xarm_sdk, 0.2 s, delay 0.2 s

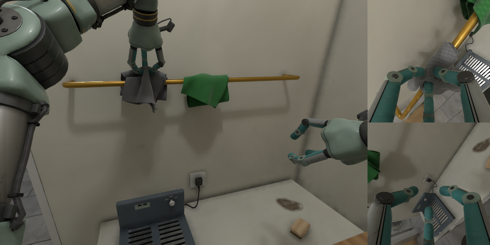R 606 -28 1104, 58 58 -57, -40 -41 -82, 47, tips 0 -31 147, 27 16 147, -27 16 146. L 563 432 1295, 42 43 -80, 33 -89 -30, 19, tips 0 18 145, 15 -8 145, -15 -9 145. Head 29 19. Camera 108 45 1315, 83 45 -33, 48 -88 0
right.set_servo_cartesian([606.0, -28.0, 1103.7, -124.9, -0.3, -44.6])
right.set_gripper_position(279)
right.move_thumb(0.0, -31.1, 146.5)
right.move_index(27.5, 15.9, 146.6)
right.move_middle(-27.0, 15.7, 146.4)
left.set_servo_cartesian([562.6, 431.8, 1295.2, -159.2, -31.5, 9.3])
left.set_gripper_position(116)
left.move_thumb(0.0, 18.1, 145.1)
left.move_index(15.1, -8.4, 145.1)
left.move_middle(-15.4, -8.7, 144.8)
head.move(28.5, 19.0)

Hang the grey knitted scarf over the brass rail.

right.set_servo_cartesian([606.0, -28.1, 1103.7, -124.9, -0.2, -44.6])
right.move_thumb(0.0, -31.0, 146.6)
right.move_index(28.0, 16.4, 146.9)
right.move_middle(-26.7, 15.7, 146.4)
left.set_servo_cartesian([560.0, 429.7, 1301.8, -159.2, -31.5, 9.3])
left.set_gripper_position(285)
left.move_thumb(0.0, 31.8, 146.1)
left.move_index(27.6, -15.2, 146.6)
left.move_middle(-28.0, -15.7, 146.1)
